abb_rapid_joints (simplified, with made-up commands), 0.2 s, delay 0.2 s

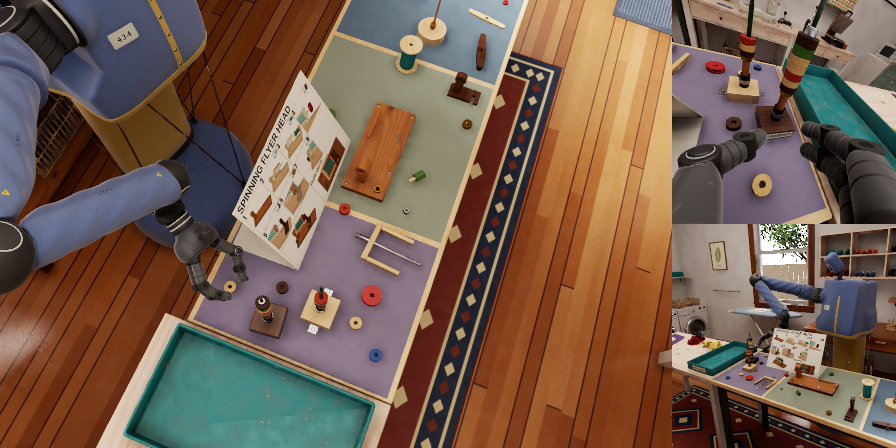R joints 114 37 -146 141 -69 -74 -85, 672 -309 108, 85 -12 -51, 2 -96 27, 44, tips 0 -34 177, 15 32 178, -15 33 179. Torso joints 646. Base. Camera 1058 -457 1430, -20 30 -93, 78 62 3
MoveAbsJ [114.5,37.1,-146.3,141.4,-69.0,-74.4,-84.6], v10, fine, tool0;
g_MoveTo 43.6;
Set_thumb [0.0,-33.9,176.9];
Set_index [15.2,31.8,178.0];
Set_middle [-15.2,32.7,178.5];
Set_torso [646.3];
Set_base [0.0,0.0,0.0];

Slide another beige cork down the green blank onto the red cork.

MoveAbsJ [105.6,42.3,-136.3,141.2,-80.1,-76.7,-82.6], v200, fine, tool0;
g_MoveTo 43.3;
Set_thumb [0.0,-34.6,176.8];
Set_index [15.2,31.5,178.1];
Set_middle [-15.2,32.7,178.6];
